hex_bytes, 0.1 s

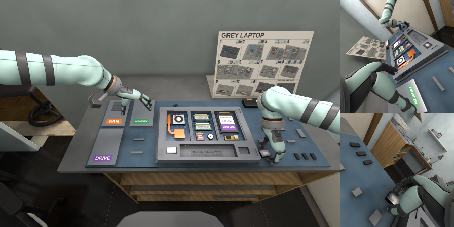R 353 501 227, 0 100 0, 15 0 -99, 34, tips 13 16 104, 20 62 105, 5 63 105. L -127 409 355, 0 100 0, -96 0 -26, 81, tips 13 10 103, 20 -89 104, 5 -89 105. Base. Head 0 43. Camera 524, 0 77 64, 100 0 0

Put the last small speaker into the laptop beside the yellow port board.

8058017FC7F38087F995B80080080080080080080080080080080080080080080000C800800800800800800800800800800800800800800
